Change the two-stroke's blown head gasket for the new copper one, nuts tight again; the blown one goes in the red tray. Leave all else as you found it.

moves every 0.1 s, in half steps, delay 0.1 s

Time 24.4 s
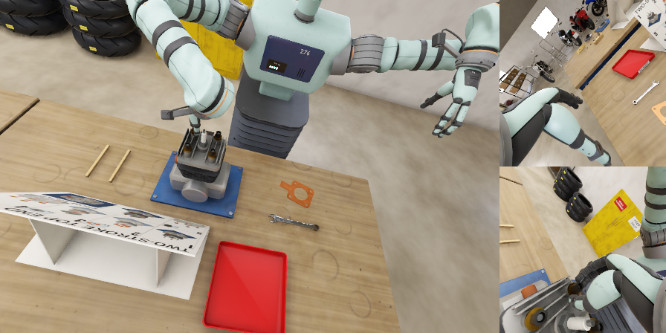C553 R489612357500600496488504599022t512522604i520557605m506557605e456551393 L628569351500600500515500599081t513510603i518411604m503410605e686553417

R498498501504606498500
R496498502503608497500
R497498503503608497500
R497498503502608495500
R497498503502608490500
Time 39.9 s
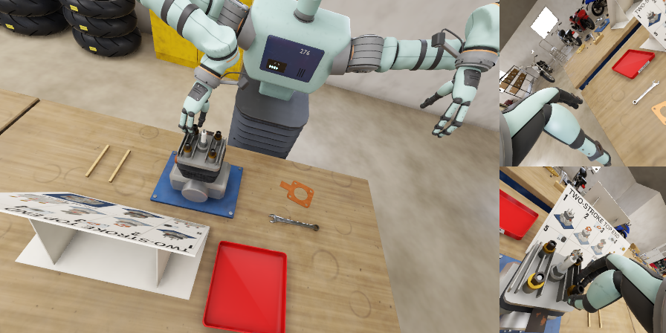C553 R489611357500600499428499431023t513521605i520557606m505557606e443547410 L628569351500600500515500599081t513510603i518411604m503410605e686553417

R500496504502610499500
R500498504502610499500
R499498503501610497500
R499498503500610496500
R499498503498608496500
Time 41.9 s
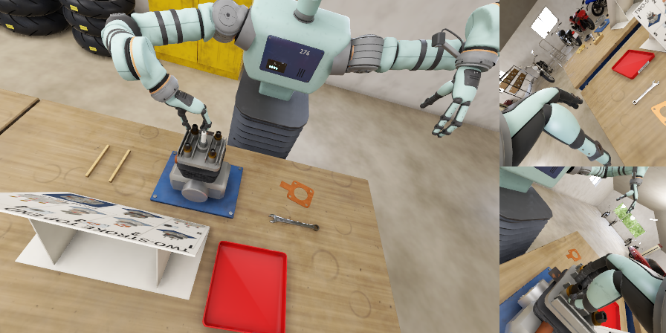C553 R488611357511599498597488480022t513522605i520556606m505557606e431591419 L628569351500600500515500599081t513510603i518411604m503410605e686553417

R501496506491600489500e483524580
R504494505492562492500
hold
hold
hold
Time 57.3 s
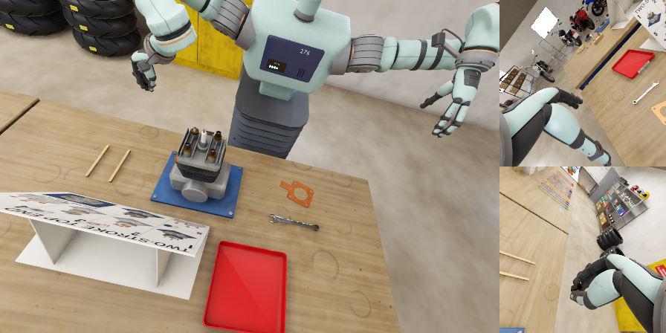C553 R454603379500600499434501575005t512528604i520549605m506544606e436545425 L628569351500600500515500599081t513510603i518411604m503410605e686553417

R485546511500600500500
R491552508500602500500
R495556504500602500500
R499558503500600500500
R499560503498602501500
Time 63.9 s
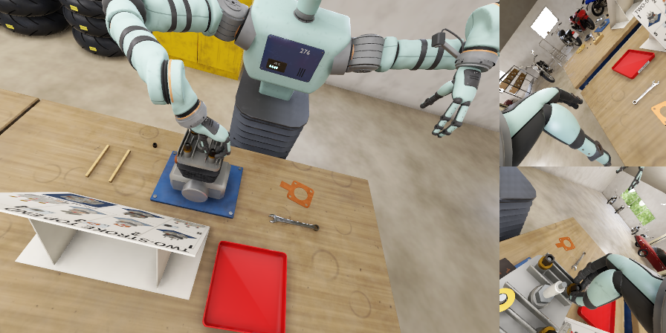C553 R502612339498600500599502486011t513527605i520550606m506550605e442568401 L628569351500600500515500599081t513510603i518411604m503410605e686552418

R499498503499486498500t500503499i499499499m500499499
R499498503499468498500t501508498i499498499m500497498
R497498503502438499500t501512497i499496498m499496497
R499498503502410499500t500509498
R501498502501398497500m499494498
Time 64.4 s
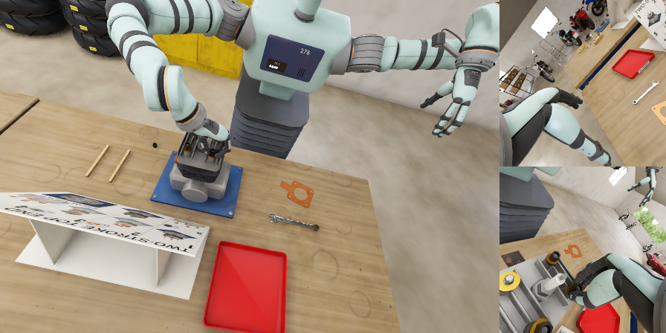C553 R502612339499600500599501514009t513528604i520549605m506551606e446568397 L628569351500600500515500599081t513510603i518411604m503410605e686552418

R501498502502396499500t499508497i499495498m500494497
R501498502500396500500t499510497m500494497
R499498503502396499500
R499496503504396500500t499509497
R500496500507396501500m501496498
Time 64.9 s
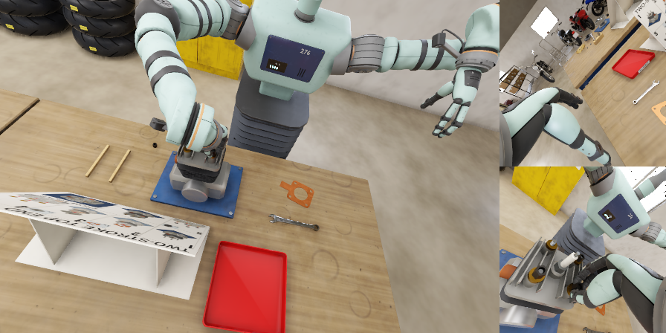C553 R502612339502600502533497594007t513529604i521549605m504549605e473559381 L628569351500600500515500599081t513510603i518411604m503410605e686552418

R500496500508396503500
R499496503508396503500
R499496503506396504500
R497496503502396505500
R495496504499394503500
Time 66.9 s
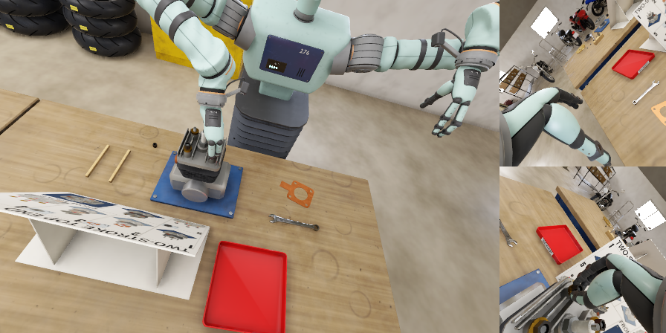C553 R502612339499600503510503401007t513528604i519547605m506548605e447544408 L628569351500600500515500599081t513510603i518411604m503410605e686553417

Rt500508498i500498500m499497499
R498496501500502500500t500503500i500499500m500499500
Rt500499500i500501500m500501500
R498498501500506500500t500499500
R499498503499516498500t500499500i500502500m500502500
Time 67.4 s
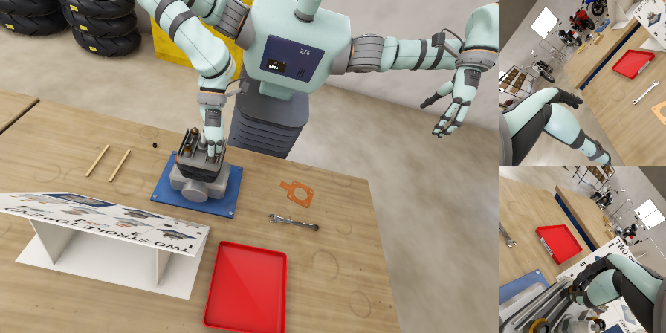C553 R502611339499600503508503400009t513526605i520547605m506549605e447543407 L628569351500600500515500599081t513510603i518411604m503410605e686553417

R499498503497532499500t500498500i500503500m500503500
R499498503496564502500t500495499i500507500m500507500
R500498504496594502500i500507500
R501496502496606502500t500498500
R501496502495608504500e592476442
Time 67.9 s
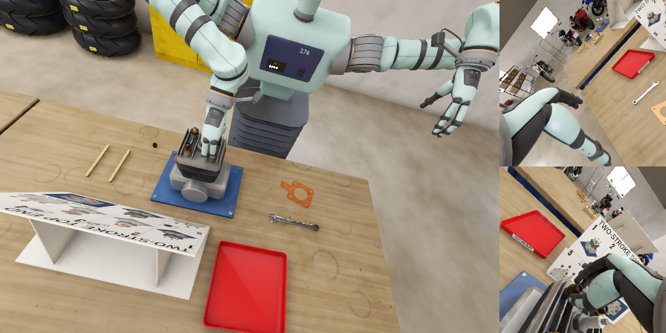C553 R502612339501600501461501408019t513522604i520554605m506555605e454540402 L628569351500600500515500599081t513510603i518411604m503410605e686553417

R502498504497610508500i500501500
R502496504496610511500
R501496502496610515500
R503498501500610520500
R503498501503608521500
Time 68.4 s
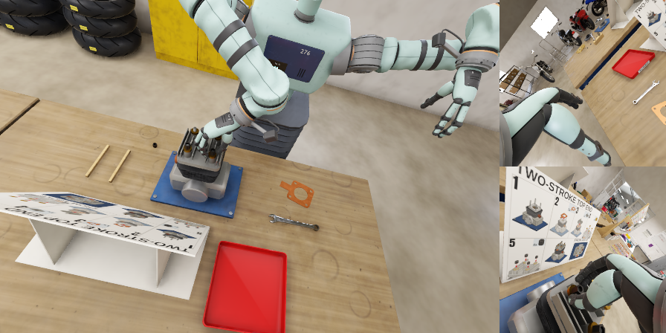C553 R502611339493600499401493488022t513522605i520556605m506557605e479538388 L628569351500600500515500599081t513510603i518411604m503410605e686553417

R503498501506608519500
R500498500505608511500
R498498501499606503500
R495498502491606495500
R493498505484606494500e434544490
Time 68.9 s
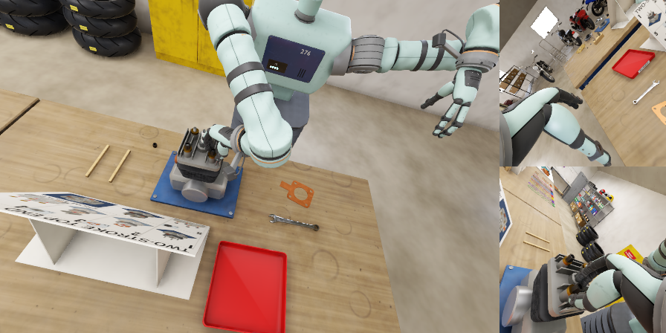C553 R503611339488598515442480579022t513522605i520556605m506557605e498549378 L628569351500600500515500599081t513510603i518411604m503410605e686553417

R492500508481606497500
R492500508482608499500
R495498509483608501500
R498496505486608504500
R500494504492610501500
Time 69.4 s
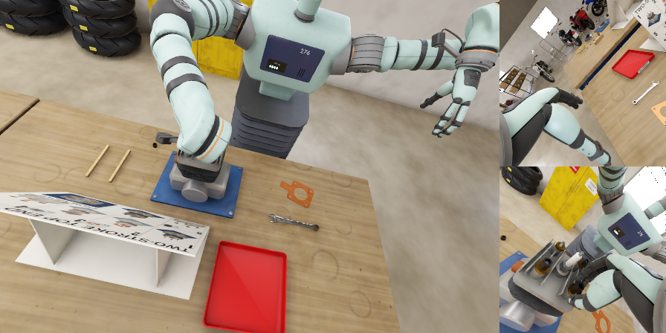C553 R502612339500600504539496592022t513522605i520556605m506557605e470561381 L628569351500600500515500599081t513510603i518411604m503410605e686553418

R500494504494610501500
R499494503496610500500
R499494503496610500500
R501494502496610502500e442496563
R503492501497610503500
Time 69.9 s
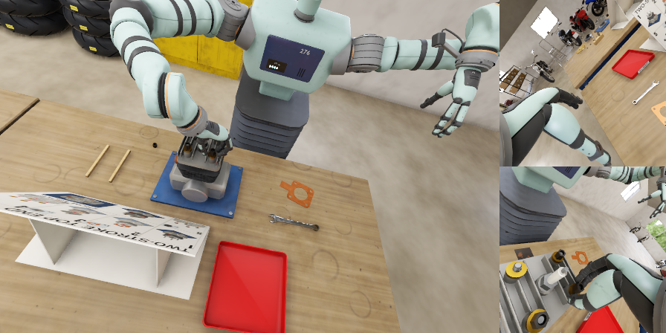C553 R502612339497600501599503511022t513522605i520556605m506557605e446569397 L628569351500600500515500599081t513510603i518411604m503410605e686553418

R503492501497610503500
R503492501496600502500
R503492501496560500500
hold
R501494502497502499500
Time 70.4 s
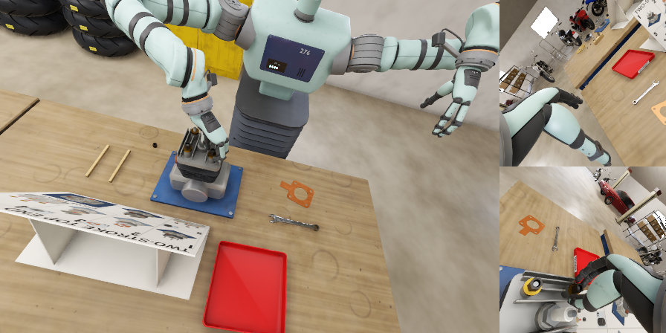C553 R502612339496600504570506429022t513522605i520556605m506557605e438563408 L628569351500600500515500599081t513510603i518411604m503410605e686553417

hold
hold
hold
hold
R501498502500496500500t500506500i500496500m500495500
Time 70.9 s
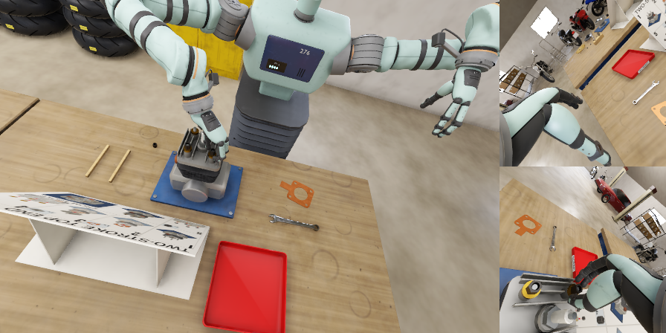C553 R502611339496600503570505428022t513522605i520556605m506557605e438563408 L628569351500600500515500599081t513510603i518411604m503410605e686553417

R501498502500494500500
R499498503500494500500t500506500i500496500m500495500
Rt500506500i500496500m500495500
Rt500500499i500496500m500495500
R501496502500496500500t500500499i500496500m500500499
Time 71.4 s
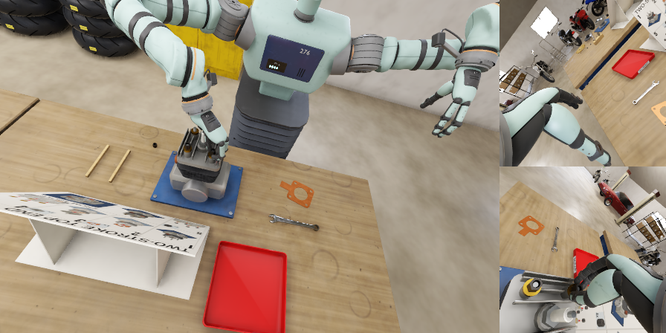C553 R502612339496600503572505431011t513527605i520551605m506551606e438563408 L628569351500600500515500599081t513510603i518411604m503410605e686553417

R501498502500486500500i500495500m500500499
R499498503499470498500i500497500
R499498503498436496500t500506499i500499500m500497500
R497498503498406496500t500509498i499499499m499495499
R498498501498394496500i499498499
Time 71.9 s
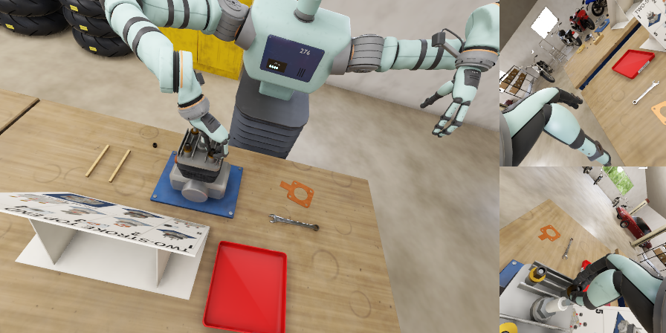C553 R502612339497600501593504463009t513528604i520548606m506550605e439566406 L628569351500600500515500599081t513510603i518411604m503410605e686553418

R500498500500392496500t500508498i499496498m500496498
R500498500501392497500t499508497i499495498m500495498
R501498502501392497500t499509497i499494498
R501496502502390499500
R503496501503390501500
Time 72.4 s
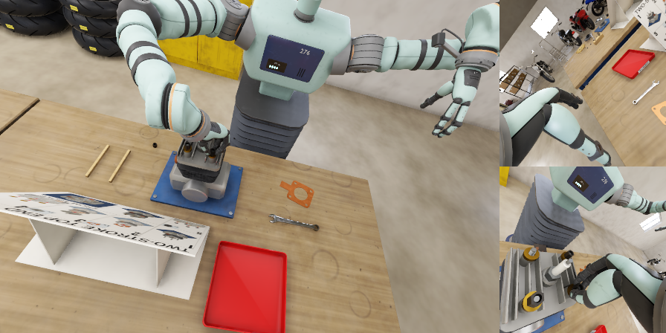C553 R502612339501600500579499561006t514529604i520548605m505549605e453567390 L628569351500600500515500599081t513510603i518411604m503410605e686553417

R503496501504392500500t498508497
R501496502504392500500
R503496501507392501500
R503496501509392505500
R503496501507392506500
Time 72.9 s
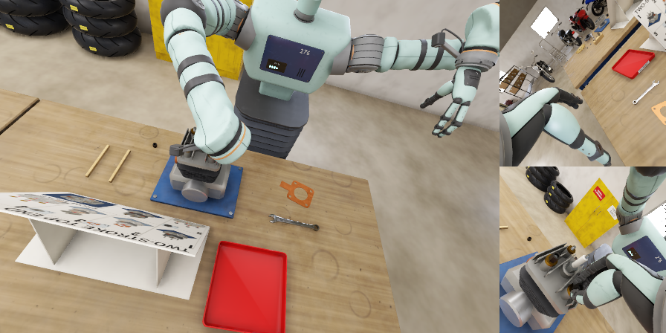C553 R502612339500600506487494599006t514530604i520548605m505549605e480555379 L628569351500600500515500599081t513510603i518411604m503410605e686553418

R502496504507390506500
R500496504502390504500
R500496504497392499500
R498496505496390495500
R497494503497390493500
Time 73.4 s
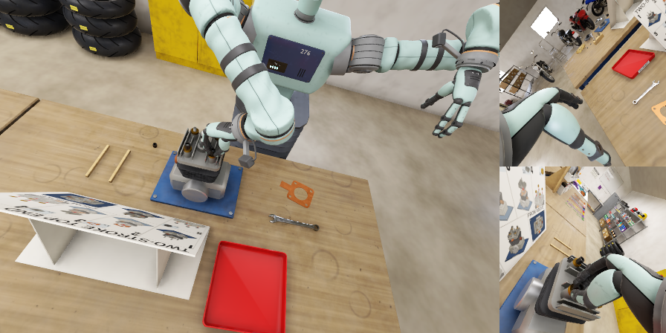C553 R502612339493600504408492538006t513530604i520548605m505549605e487543382 L628569351500600500515500599081t513510603i518411604m503410605e686553418

R497496503498392490500e431478537
R497496503499392492500
R496496502501392493500
R496496502502392495500
R499496503503392497500
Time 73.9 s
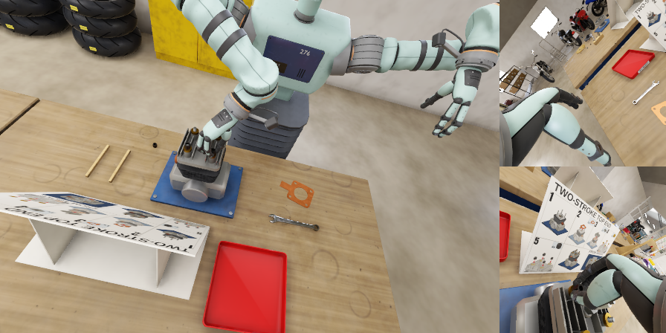C553 R502612339499600500421499439006t513529604i519547605m505549605e469537393 L628569351500600500515500599081t513510603i518411604m503410605e686553417

R499496503503392497500
R498496501503392497500
R498496501503400497500
R496496502501438497500
hold
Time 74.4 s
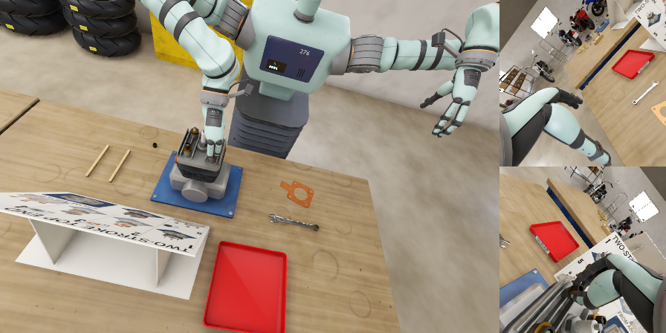C553 R502611339499600503508503400006t513529604i519547605m505549605e447543408 L628569351500600500515500599081t513510603i518411604m503410605e686553417

hold
R498496501
Rt499507498i500498499m500496498
Rt500502500i500499500m500499500
R498496501500502500500t500499500i500501500m500501500
Rt500499500i500501500m500502500
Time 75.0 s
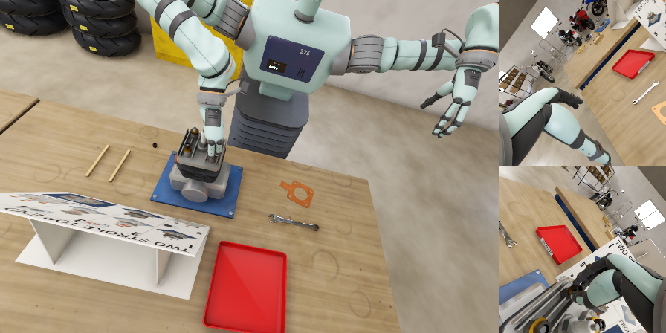C553 R502611339500600503509503400008t513527604i520547605m505549605e446544408 L628569351500600500515500599081t513510603i518411604m503410605e686553417

R499498503500504500500t500499500i500502500m500502500
R499498503500516500500t500498500i500503500m500503500
R499498503497532499500t500495500i500507500m500506500
R499496503497564499500i500507500
R499496503496594502500t500498500m500504500
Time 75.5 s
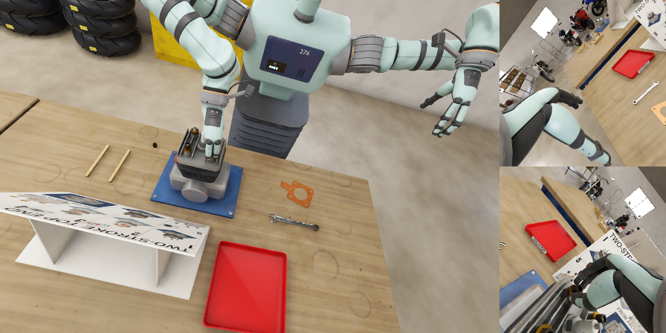C553 R502611339501600502480502402019t513522604i520554605m505555605e450542405 L628569351500600500515500599081t513510603i518411604m503410605e686553417

R501496502495606504500
R503496503495608504500i500501500
R502498504496610506500
R501498502496610511500
R501498502498610516500
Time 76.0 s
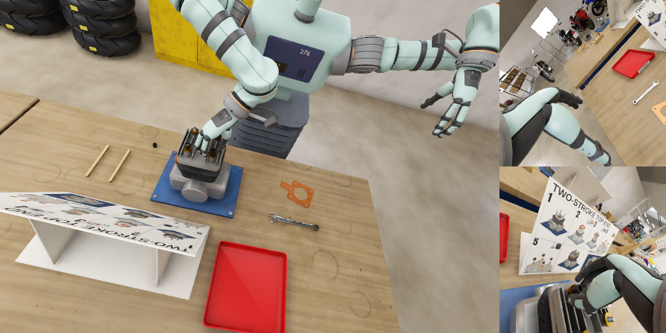C553 R502611339496600499406496467021t513522604i520556605m505557605e473538390 L628569351500600500515500599081t513510603i518411604m503410605e686553417

R501498502500610520500
R503498501503608521500
R503498501504608518500
R500498500505608511500
R496498502501606502500
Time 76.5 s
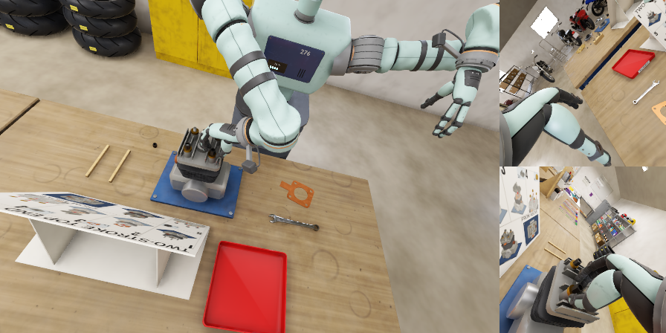C553 R502611339485598513427480565021t513522604i520556605m505557605e497547379 L628569351500600500515500599081t513510603i518411604m503410605e686553417

R495498502492606497500
R495498504484606494500
R494500507481606495500e395540505
R492498508482606499500e375548518
R495496509486608502500
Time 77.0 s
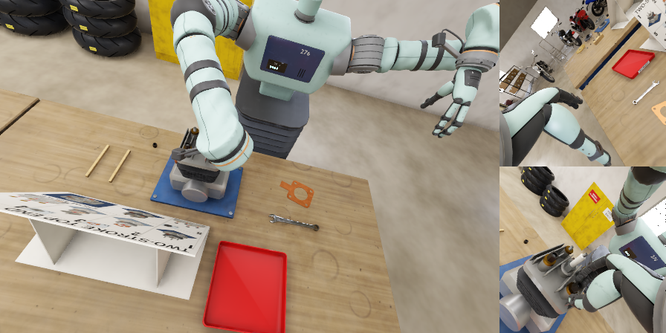C553 R503611338500600508509492599021t513522604i520556605m505557605e484555378 L628569351500600500515500599081t513510603i518411604m503410605e686553417

R496498506488610503500
R499496503490610502500
R500494504494610501500
R500494504496610502500
R501494502496610502500
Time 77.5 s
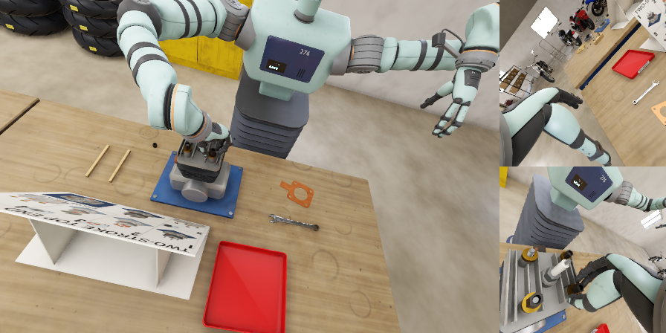C553 R502612339498600501591501542021t513522604i520556605m505557605e454567390 L628569351500600500515500599081t513510603i518411604m503410605e686553418

R501494502496608502500
R501494502496608502500
R503492501497610503500
R503492501497602503500
R503492501496560500500
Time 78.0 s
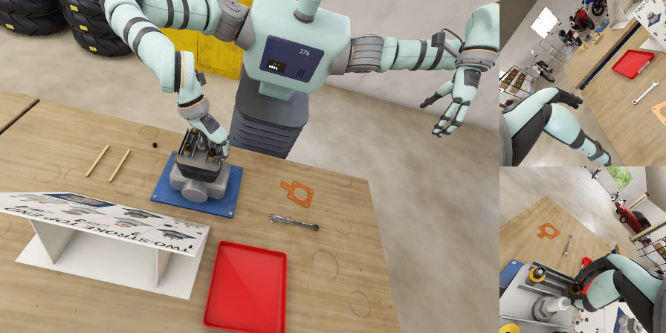C553 R502612339495600505581507442021t513522604i520556605m505557605e439566405 L628569351500600500515500599081t513510603i518411604m503410605e686553417

R503494501497520497500
hold
hold
R500496504498498501500t500503500i500498500m500497500
Rt500505500i500496500m500495500
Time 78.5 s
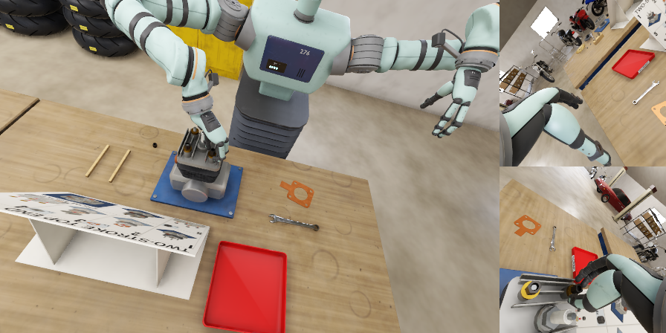C553 R502611339497600504570505428021t513522604i520556605m505556605e438564408 L628569351500600500515500599081t513510603i518411604m503410605e686553417

Rt500505500i500496500m500495500
R501496502500498500500t500505500i500496500m500495500
Rt500504500i500496500m500495500
R501496502500496500500t499500500i500496500m500495500
R501496502498484501500i500495500m500495500
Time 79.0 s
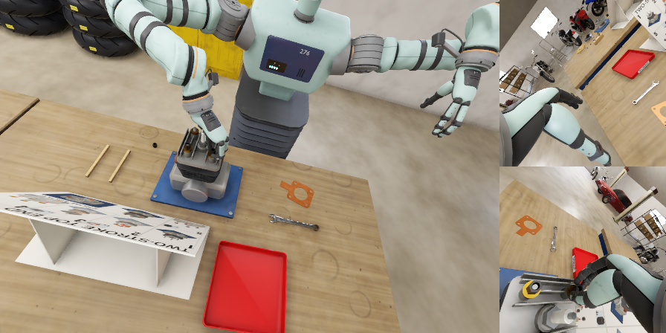C553 R502611339496600504571505429010t513527605i520550605m505549606e438564408 L628569351500600500515500599081t513510603i518411604m503410605e686553417

R499498503497468499500i500495500m500500499
R497498503499438498500t500503499i500499500m500498499
R498498505498406496500t501508498i499499499m500497498
R499498503500394496500t501511497i499496498m500494498
R498498501500390496500t500512496m499493497
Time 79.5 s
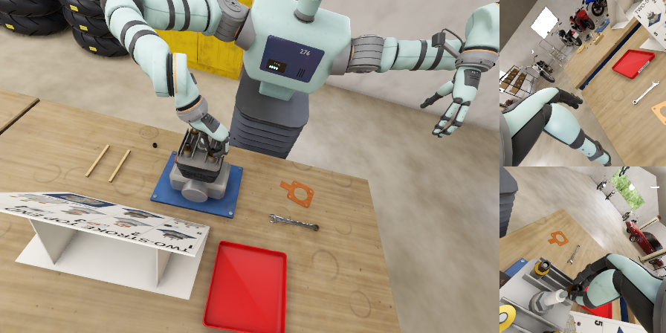C553 R502611339497600501598503480008t514528604i520548606m505548605e440567404 L628569351500600500515500599081t513510603i518411604m503410605e686553417

R501498502498390496500t499511497i499494498
R501498502499390498500
R501498502501390502500
R501498502501392502500i499495498
R501498502503392501500
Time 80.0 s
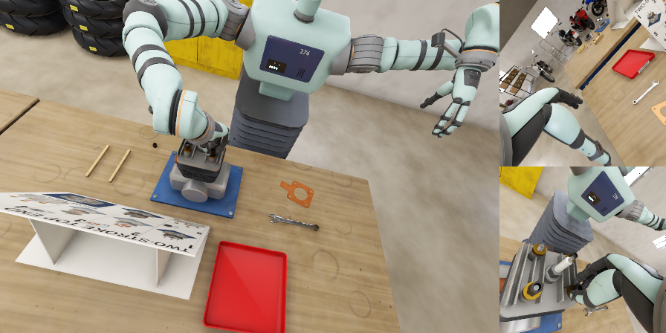C553 R502611339501600500566499575006t514528605i520548605m504547605e458565387 L628569351500600500515500599081t513510603i518411604m503410605e686553417

R500498500505390502500
R502496499508390503500
R503496501508390503500
R501496502507390506500t498510497
R499496503506390508500
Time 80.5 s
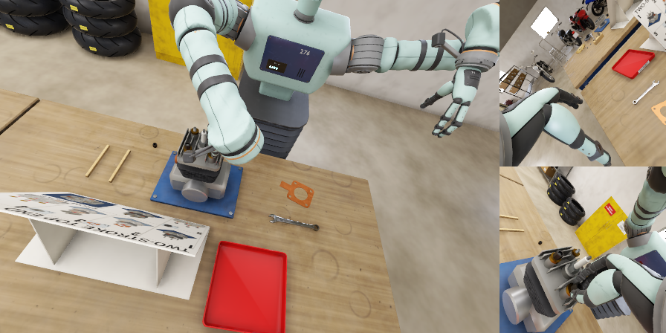C553 R503611339499600507468493595005t513530604i521550606m504546605e484553379 L628569351500600500515500599081t513510603i518411604m503410605e686553417

R497496503502390505500i498491497m501497498
R495496502498390501500
R495496502496388495500
R496496502494390492500
R496496500498390490500e430480535
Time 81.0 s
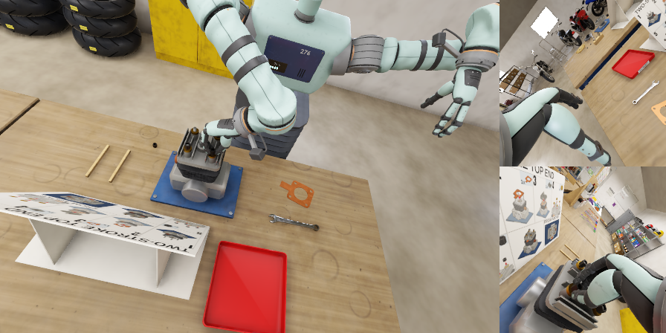C553 R502611339494600501401494508005t511530604i520549605m506547605e481539386 L628569351500600500515500599081t513510603i518411604m503410605e686553417

R497496499500390491500
R497496499501392493500
R499496498502392495500t503509497i499494498m499495498
R500496500503392497500
R501496502504392498500t505510497i499495498
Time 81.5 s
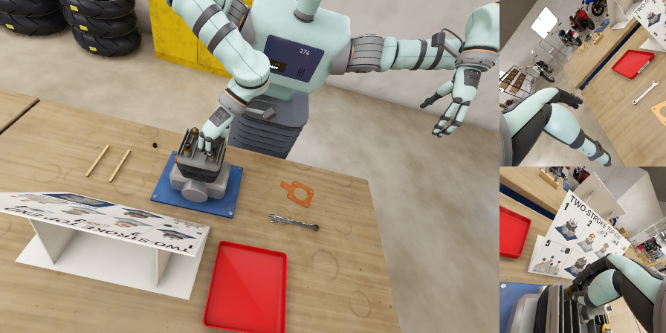C553 R502611339500600501444500417005t510529604i520547605m505547605e459538399 L628569351500600500515500599081t513510603i518411604m503410605e686553417

R501496502504394498500
R501496502504400498500
R503496501501438497500
R503496501
Rt503509497m500498499
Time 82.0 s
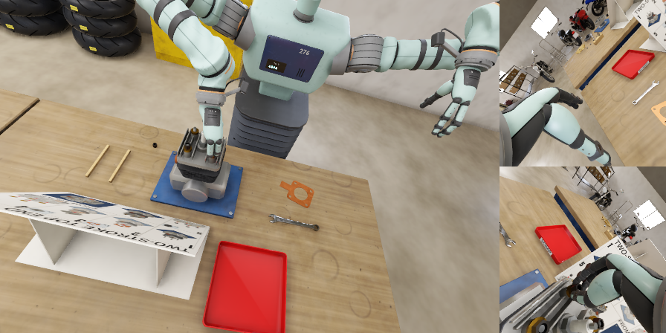C553 R502611339499600502510502401005t512529605i521548605m505546604e446544408 L627569351500600500515500599081t513510603i518411604m503410605e686553417

Rt503510497i498494498
Rt502508497i498495498
Rt501503500i500499500m500499500
Rt500499500i501500500m500501500
R503496503500504500500t500499500i501501500
R502496504500506500500t500499500i500502500m500502500
R501498502500516500500t500498500i500503500m500503500
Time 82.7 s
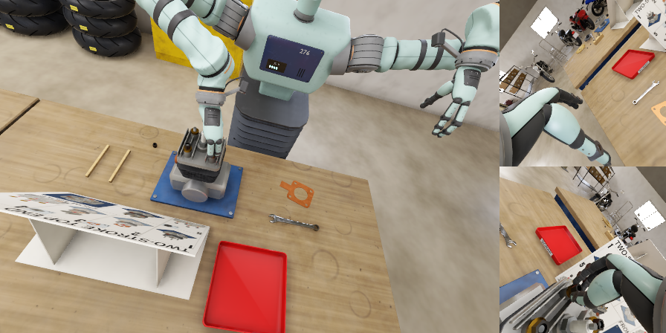C553 R502611339500600502509502400008t512527605i521549605m505547605e446544408 L628569351500600500515500599081t513510603i518411604m503410605e686553417

R501498502500532500500t501495500i500506500m500507500
R502498504498564501500t501495500i500506500m500509500
R499498503496594502500t501497500
R498496501495608502500i499502500
R501496502495610504500e592474442
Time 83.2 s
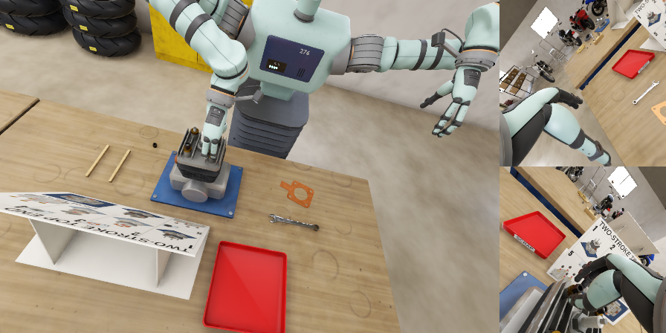C553 R502611339501600501462501407021t512522605i521556605m505556605e454540402 L628569351500600500515500599081t513510603i518411604m503410605e686553417

R501498502497610508500
R501496502496610511500
R502496504496610515500
R502498504497610519500
R500498500503610521500
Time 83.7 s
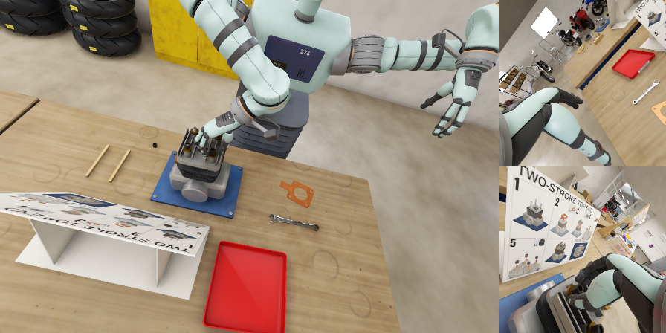C553 R502611339492600500400492498022t513522605i520556605m505557605e484539385 L628569351500600500515500599081t513510603i518411604m503410605e686553417

R502498499506608519500
R500498500505608511500
R498498501501606502500
R495498502492606497500
R493498505484606494500e434544490
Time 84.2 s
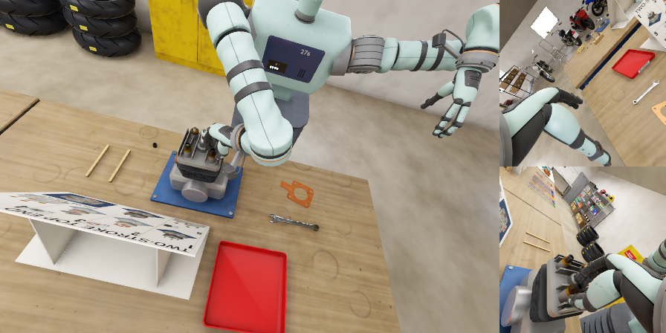C553 R503611339488598516442481579022t513522605i520556605m505557605e498549379 L628569351500600500515500599081t513510603i518411604m503410605e686553417

R494498507481606495500
R493498510480608500500
R495498509484608503500
R496496506488608503500
R499496503492610501500
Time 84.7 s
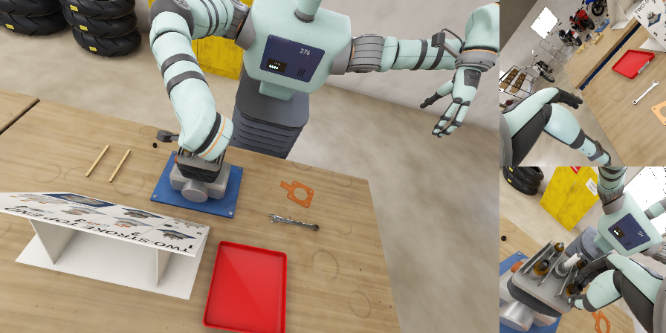C553 R502611339500600504539497592022t513522605i520556605m505557605e470560381 L628569351500600500515500599081t513510603i518411604m503410605e686552418

R499496503494610501500
R499494503494610501500
R499494503496610500500
R501494502496610500500
R501492502496610502500
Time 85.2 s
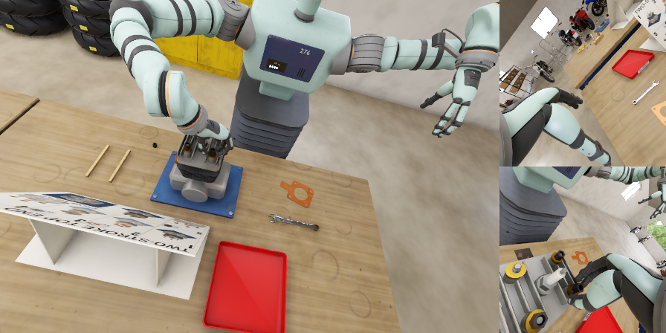C553 R502612339497600501600503501022t513522605i520556605m505557605e443569400 L628569351500600500515500599081t513510603i518411604m503410605e686552418

R503492501497608503500
R503494501499600503500
R503492501497562499500
hold
R501496502
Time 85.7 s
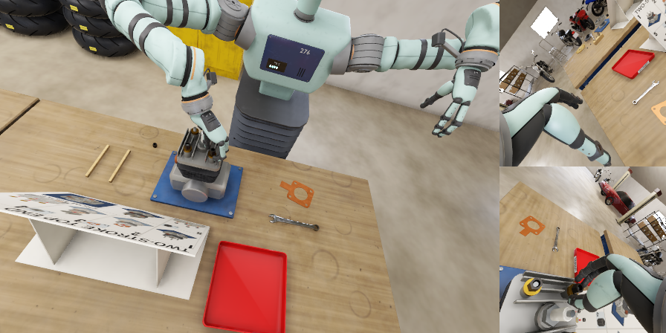C553 R502611339496600504571506430022t513522605i520556605m505557605e438565408 L628569351500600500515500599081t513510603i518411604m503410605e686552418

hold
R502496504498502501500t500505500i500497500m501498501
R502496504498508501500t500507500i500495500m501496501
R506498504501512502500i500495500m500495500e501516493
R508498503501516502500t500506500i500495500m500494500e502586479
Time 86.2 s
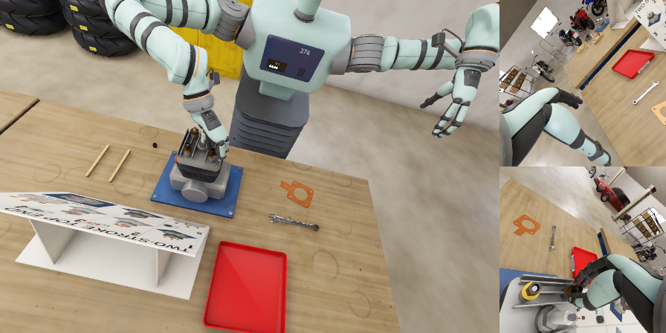C553 R502611339496600503567505426015t513526605i520553605m506555606e438566407 L628569351500600500515500599081t513510603i518411604m503410605e686552418

R498498501499520498500t500501500i500495500m500494500e503622481
R491498500499524498500t500501499i500495500m500494500e508602488
R496498500498534501500i500494500m500494500e526606480
R498498501498542501500i500494500m500499499e541612473
R499498503500530500500t500505499i500499499m500498498e533572481
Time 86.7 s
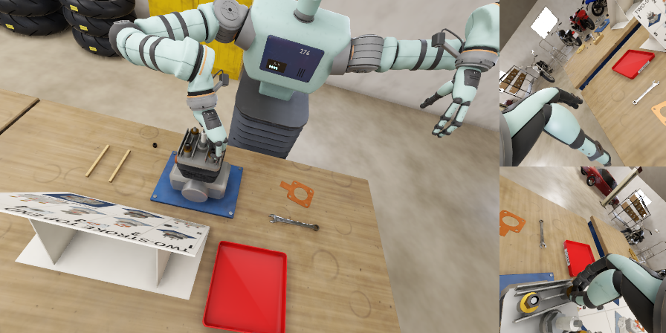C553 R502611339497600504550505414009t513526605i520547606m506548606e440591403 L628569351500600500515500599081t513510603i518411604m503410605e686553417

Rt501510497i499498498m499496497
Rt502513497i499497498m499494498
R499496503498496501500t502510497i499497498
R499496503498486501500
R501496502500472500500t501508498
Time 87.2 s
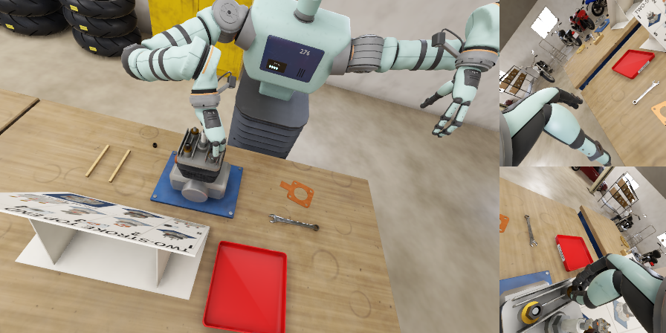C553 R502611339498600504539505408006t513528604i520546605m505548606e444600401 L628569351500600500515500599081t513510603i518411604m503410605e686553417

R501496502500440500500i499495499
R499496503500408500500t500509498
R499496503499396498500t499511496i498495498m500495497
R499496503498392496500t499511496m500494497
R499498503498392495500
